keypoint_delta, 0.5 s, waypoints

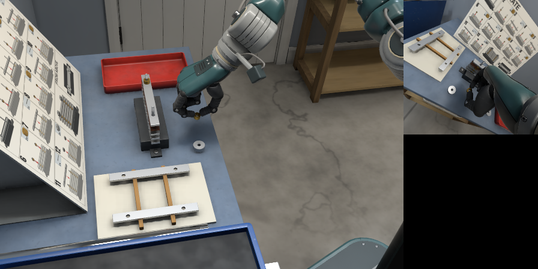R 21 715 752, 0 100 0, -98 0 -21, 2, tips 18 34 106, 18 57 108, 6 45 65, -10 42 58, -22 41 52. Camera 782, 3 72 70, 100 -5 0

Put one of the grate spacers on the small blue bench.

R501564500496500498504500500t500502499i501497498m500500501r500500500l501500501
